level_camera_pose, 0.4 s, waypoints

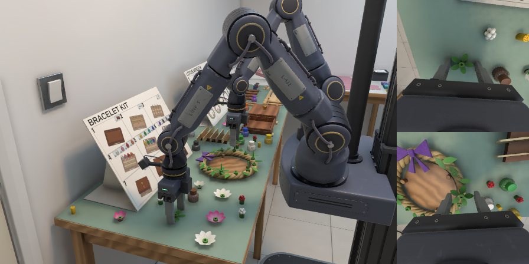R 139 481 1138, 0 100 0, 33 0 94, 51. L -66 535 747, 0 100 0, 36 0 93, 58. Base. Camera 549, 0 36 93, 100 1 0
R535620534500600500533500594051 L484634437500600500536500593058 B500500500

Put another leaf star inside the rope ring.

R535626534500600500533500594049 L484634437500600500536500593056
